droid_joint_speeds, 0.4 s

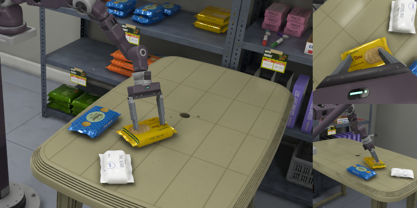R joints -1 79 17 66 -77 34 -77, 740 -7 57, 39 -28 -88, -58 -82 0, 96. Camera 1298 -1296 900, -34 81 -48, 90 43 10

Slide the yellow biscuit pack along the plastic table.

[0.04, -0.04, -0.06, 0.09, 0.07, 0.04, 0.20, 0.12]
